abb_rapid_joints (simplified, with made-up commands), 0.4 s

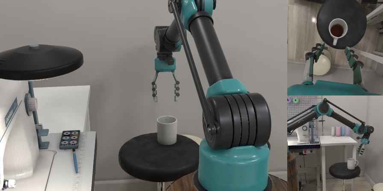R joints 85 61 119 3 109 9, 293 -791 717, 1 33 -94, 100 -5 0, 71. Camera 475 907 1374, -5 -93 -35, -100 6 -2
MoveAbsJ [84.6,61.4,119.1,2.7,108.9,8.6], v10, fine, tool0;
g_MoveTo 70.7;

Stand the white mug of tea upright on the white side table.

MoveAbsJ [84.5,61.8,119.9,2.7,108.9,8.7], v20, fine, tool0;
g_MoveTo 57.7;
